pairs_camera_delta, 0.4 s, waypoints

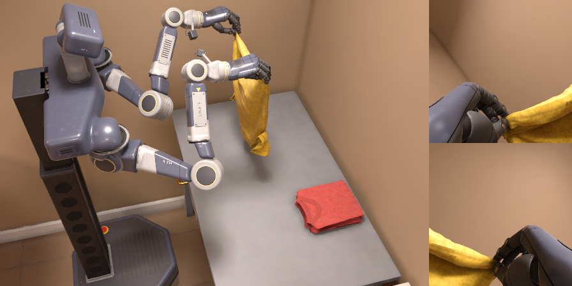R 151 -209 1359, 64 38 67, 71 -61 -34, 0, tips 17 46 121, 20 59 126, 3 55 125, -12 51 122, -28 53 110. L 74 -401 1543, 64 38 67, -71 61 34, 0, tips 16 -48 120, 23 -57 126, 4 -55 124, -13 -51 121, -28 -53 109. Base. Camera 2180, 0 -68 -73

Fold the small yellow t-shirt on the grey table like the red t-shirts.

R: position x=+5 y=+9 z=-6 rotation rx=+0.4 ry=-0.1 rz=+0.1 thumb thumb_x=+2 thumb_y=+21 thumb_z=-11 index index_x=-1 index_y=-19 index_z=-7 middle middle_x=+1 middle_y=-6 middle_z=-3 ring ring_x=+0 ring_y=+0 ring_z=+0 little little_x=+0 little_y=+0 little_z=+0 | L: position x=+4 y=+7 z=-8 rotation rx=+0.4 ry=-0.1 rz=+0.1 thumb thumb_x=+3 thumb_y=-19 thumb_z=-10 index index_x=-3 index_y=+18 index_z=-8 middle middle_x=+1 middle_y=+5 middle_z=-3 ring ring_x=+0 ring_y=+0 ring_z=+0 little little_x=+0 little_y=+0 little_z=+0 | base forward=+12 left=-87 turn_left=+7.2
